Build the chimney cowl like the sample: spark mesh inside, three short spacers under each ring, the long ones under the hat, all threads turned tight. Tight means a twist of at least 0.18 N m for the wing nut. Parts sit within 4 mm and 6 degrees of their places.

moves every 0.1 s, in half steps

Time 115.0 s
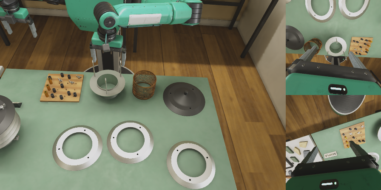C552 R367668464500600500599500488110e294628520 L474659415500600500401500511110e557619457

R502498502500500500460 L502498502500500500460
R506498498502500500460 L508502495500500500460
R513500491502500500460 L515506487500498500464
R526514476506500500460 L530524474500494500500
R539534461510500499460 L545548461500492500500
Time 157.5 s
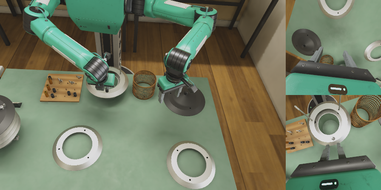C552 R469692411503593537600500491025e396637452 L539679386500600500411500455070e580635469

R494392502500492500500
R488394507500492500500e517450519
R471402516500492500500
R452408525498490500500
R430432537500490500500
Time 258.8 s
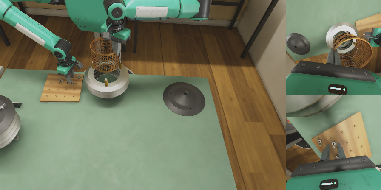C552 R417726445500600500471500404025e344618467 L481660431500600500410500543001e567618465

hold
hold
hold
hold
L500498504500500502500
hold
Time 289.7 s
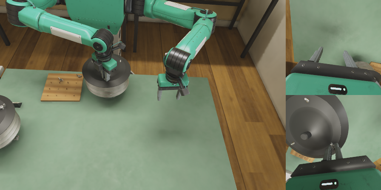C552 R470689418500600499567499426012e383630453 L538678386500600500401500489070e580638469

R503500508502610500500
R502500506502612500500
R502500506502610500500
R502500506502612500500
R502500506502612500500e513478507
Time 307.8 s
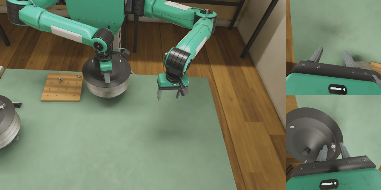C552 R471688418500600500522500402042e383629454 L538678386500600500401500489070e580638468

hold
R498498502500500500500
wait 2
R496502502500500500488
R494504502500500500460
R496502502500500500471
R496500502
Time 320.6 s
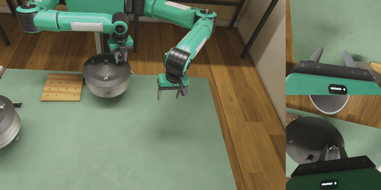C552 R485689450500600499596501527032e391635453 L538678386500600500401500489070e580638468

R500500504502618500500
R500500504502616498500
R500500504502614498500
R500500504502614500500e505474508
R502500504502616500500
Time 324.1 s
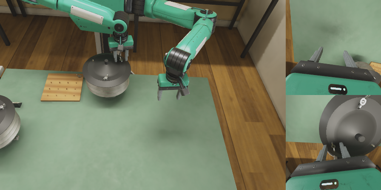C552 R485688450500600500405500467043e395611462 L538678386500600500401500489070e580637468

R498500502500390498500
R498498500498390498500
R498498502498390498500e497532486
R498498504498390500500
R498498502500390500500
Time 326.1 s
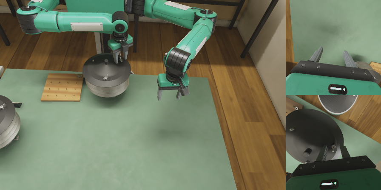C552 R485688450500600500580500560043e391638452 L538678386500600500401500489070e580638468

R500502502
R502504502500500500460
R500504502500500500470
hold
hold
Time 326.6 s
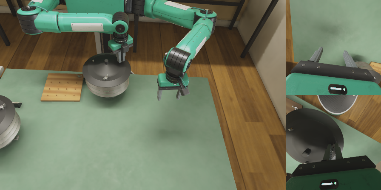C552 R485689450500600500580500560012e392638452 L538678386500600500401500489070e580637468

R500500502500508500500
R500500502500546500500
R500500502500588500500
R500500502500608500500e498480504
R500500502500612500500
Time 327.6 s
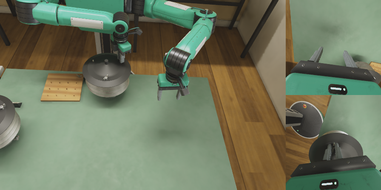C552 R485689450499600500548500412012e392628454 L538678386500600500401500489070e580638468

R500500504500612500500
R500500504500612500500
R500500504502610500500e507468512
R500500504502612500500
R502500504500614500500
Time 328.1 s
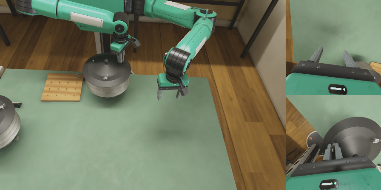C552 R485689450500600500447500415012e393619458 L538678386500600500401500489070e580637468

R502500504500612500500
R500500504500612500500
R500500504502612500500
R500500504502612502500
R500500504502610502500e522462525
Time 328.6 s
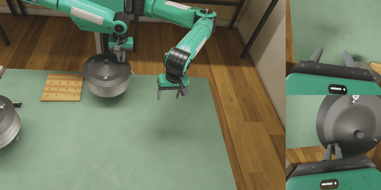C552 R485689450500600500400500504012e395610462 L538678386500600500401500489070e580637468

R500500504500612502500
R500500506500612502500
R500500506500612502500
R500500506500610500500
R500500506502604500500
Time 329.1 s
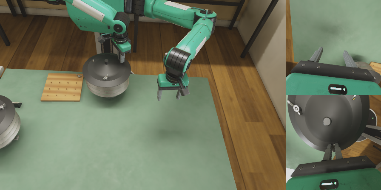C552 R485689449500600499454501589012e401598471 L538678385500600500401500489070e580638468

R500500506502564500500
R500500506500522500522
hold
hold
hold
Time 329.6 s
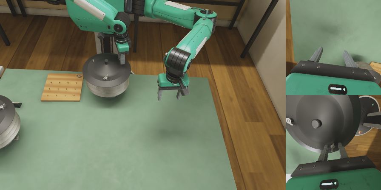C552 R486689450500600499472501596034e403595474 L539678386500600500401500489070e580638468

R496498500500492500508
R498494502500450500500
R498490502500406500500
R498492500500388498500
R498496500500386498500
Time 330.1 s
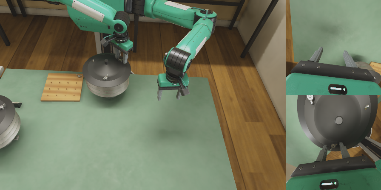C552 R486688450500600500417500556042e399602468 L538678385500600500401500489070e580637468

R498498502498384498500
R498498504498382498500
R498498504500382498500
R498498502500384498500
R498498502498384498500e495538480
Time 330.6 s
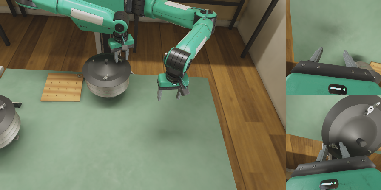C552 R486688450500600500414500449042e394614460 L538678386500600500401500489070e580637468

R498498502498382498500
R498498502498384500500
R498500502498384500500
R498500502500382498500
R498498502500384498500
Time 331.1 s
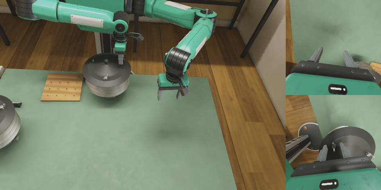C552 R486688450500600500508500400042e392624456 L539678386500600500401500489070e580637468

R498498500500382498500e499530490
R498498502498384500500
R498498502498382500500
R498498504500384498500
R498500502500382498500
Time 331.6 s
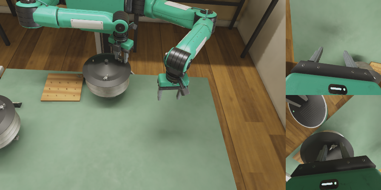C552 R486688450500600500593500463042e392632453 L539678386500600500401500489070e580637468

R496498502498384500500
R498498502498384500500
R500498502500382500500
R498500502500384500500
R498498502498384498500e504514498
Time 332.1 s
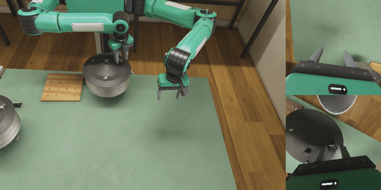C552 R486688450500600500574500567042e392639452 L539678386500600500401500489070e580637468

R498498502498384498500
R496498502500392500500
R496498502500432500500
R498498502500476500500
hold
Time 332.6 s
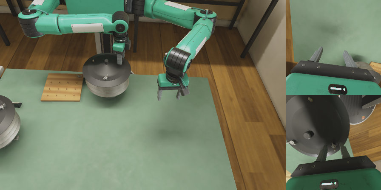C552 R485688450500600500520500598042e392641451 L538678386500600500401500489070e580638468

hold
R500502504498500498488
R500506504498500498460
R498506502500502500464
hold
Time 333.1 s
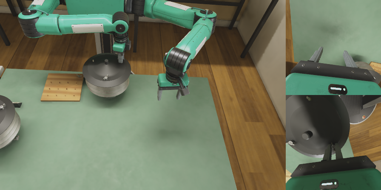C552 R486689450500600499520501598013e392642451 L538678386500600500401500489070e580638468

hold
R498500502500508500500
R498500502502548500500
R498500502502594500500
R498500502500614502500
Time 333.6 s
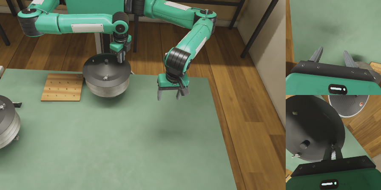C552 R486689450500600500554500584013e392640451 L538678386500600500401500489070e580638468

R500500504502616502500
R500500504502616500500
R500500504500616500500
R500500504500616500500e500478504
R500500504500616500500
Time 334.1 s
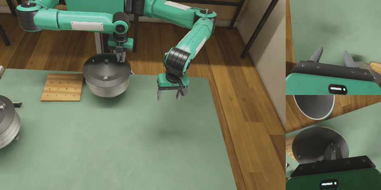C552 R485689450500600500597500477013e392635453 L538678386500600500401500489070e580637468

R500500504500616500500
R502500504502616500500
R502502504502616500500
R502502504500616500500e505470510
R502502504500616500500
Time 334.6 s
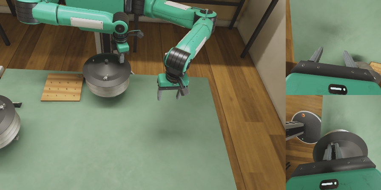C552 R485689450500600500524500403013e392628454 L538678386500600500401500489070e580637468

R502502504500618500500
R502502504500618500500
R502502504502618500500
R500502504502618500500
R500502504500616500500e511464517
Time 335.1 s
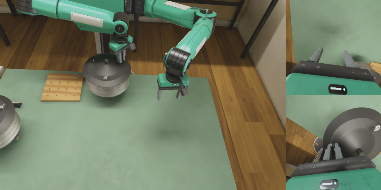C552 R486689450500600500423500436012e393619458 L538678386500600500401500489070e580637468

R500502506500616502500
R500502506502618502500
R500502506502616500500
R500502506500616500500
R500502506500618502500
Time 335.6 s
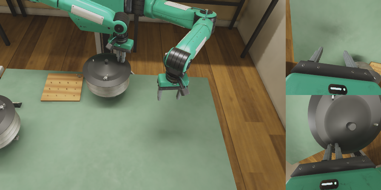C552 R485689449500600499409500541012e396608464 L538678386500600500401500489070e580638468

R500502506502616502500
R502502506502616502500e528460532
R502502506502610502500
R502502506500566500500
R500502506500522500522
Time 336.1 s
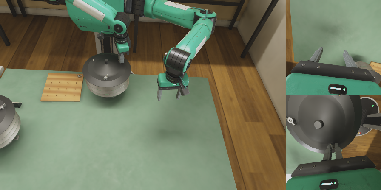C552 R485689449500600499471500596012e402598472 L538678386500600500401500489070e580638468

hold
hold
hold
R498498504500492498508
R498494502500452498500
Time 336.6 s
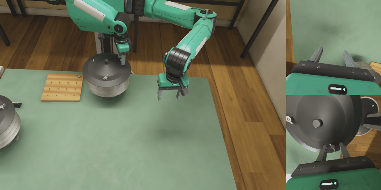C552 R486689450500600500469500595042e402598472 L539678386500600500401500489070e580638468

R498490502500408500500
R498492500498388498500
R498496500498386498500
R498498502500386498500
R498498502500384498500
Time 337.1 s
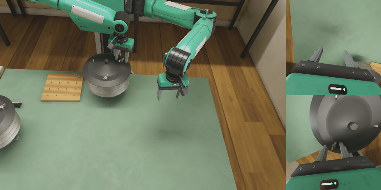C552 R486688450500600500403500526042e396609463 L538678386500600500401500489070e580638468

R498498502498386498500
R498498502498386498500
R498498502498384500500
R496498502498386500500e497534484
R498498502500386498500
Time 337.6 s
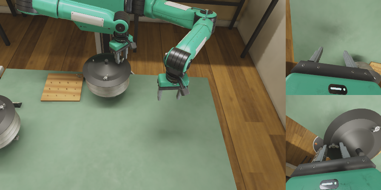C552 R486688450500600500441499420042e393619458 L538678386500600500401500489070e580638468

R498500502500384498500
R498500502498386498500
R498498502498386498500
R498498502500386500500
R498498502500384500500e501526492
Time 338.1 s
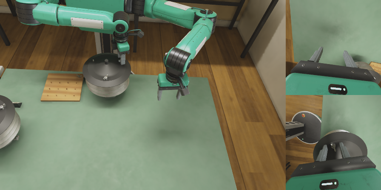C552 R486688450500600500545500411042e392629454 L538678386500600500401500489070e580638468

R498498502498384498500
R498498502498386498500
R498500502500386500500
R498498502500384500500
R498498502498384500500
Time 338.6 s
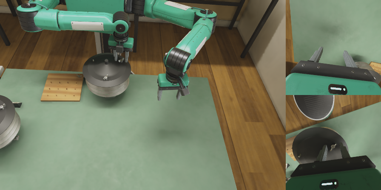C552 R486688450500600500600500499042e392635452 L538678386500600500401500489070e580637468

R498498502498386498500
R498500504500386498500
R496498502498384500500
R498498502498386500500
R498498502500394500500
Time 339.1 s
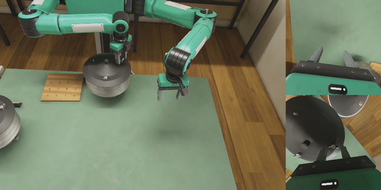C552 R486688450500600500548500588042e392641451 L538678386500600500401500489070e580637468

R498498502500434500500
hold
hold
hold
R498502502500500500488
R498506502500500500460
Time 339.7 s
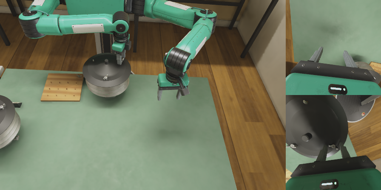C552 R486688450500600500530500595042e393642451 L538678386500600500401500489070e580637468

R498504502500500500461
hold
hold
R498500502500508498500
R498500502500548500500
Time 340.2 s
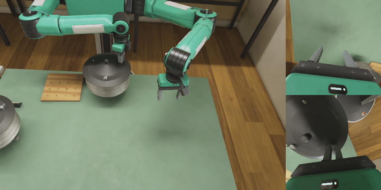C552 R486689450500600500532500595012e392643451 L538678386500600500401500489070e580637468

R498500502500592500500e498486502
R498500502500612500500
R498500502500616500500
R498500504502614500500
R498500504502614502500
